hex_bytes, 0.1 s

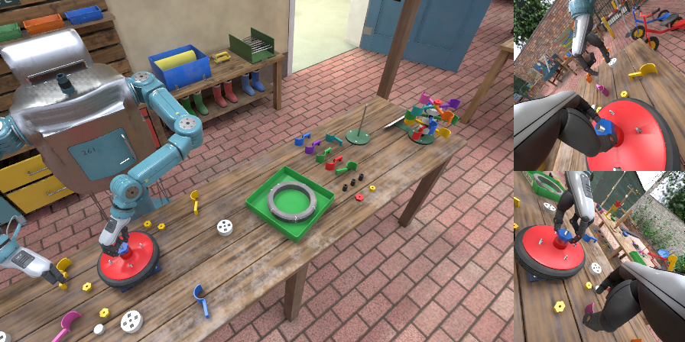R -637 794 347, -1 100 0, 91 1 -41, 26, tips 15 18 125, 15 75 125, 6 44 74. L -475 810 450, 0 100 1, 49 -1 87, 18, tips 24 -26 124, 14 -73 124, 6 -45 62. Base. Camera 946, -3 72 69, 100 4 0

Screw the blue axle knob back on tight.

800800800800800800BAD80080080080080080080080080080B7FF7F4803808815F777E47FD7FF800800800800800800800800800
